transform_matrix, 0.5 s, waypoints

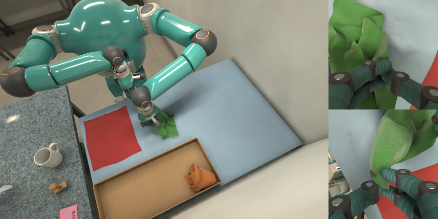R 356 68 164, 10 8 -99, 98 -18 9, 0, tips 0 -3 146, 12 5 147, -12 3 148. L 488 116 94, 2 4 -100, 36 -93 -3, 0, tips 0 6 144, 12 2 144, -12 -4 146. Base. Camera 804 137 833, -44 7 -89, 25 97 -5
right matrix: 0.169 0.980 0.104 0.356 0.981 -0.178 0.081 0.068 0.098 0.089 -0.991 0.164; gripper: 0.000; thumb: 0.000 -0.003 0.146; index: 0.012 0.005 0.147; middle: -0.012 0.003 0.148
left matrix: 0.933 0.360 0.019 0.488 0.360 -0.932 0.036 0.116 0.031 -0.027 -0.999 0.094; gripper: 0.000; thumb: 0.000 0.006 0.144; index: 0.012 0.002 0.144; middle: -0.012 -0.004 0.146
base: 0.000 0.000 0.000

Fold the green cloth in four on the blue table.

right matrix: 0.063 0.970 0.236 0.397 0.976 -0.109 0.186 0.068 0.206 0.219 -0.954 0.224; thumb: 0.000 0.015 0.136; index: 0.012 -0.010 0.140; middle: -0.012 -0.014 0.139
left matrix: 0.853 0.514 0.092 0.515 0.512 -0.858 0.049 0.181 0.104 0.006 -0.995 0.164; thumb: 0.000 -0.010 0.136; index: 0.012 0.010 0.140; middle: -0.012 0.009 0.140
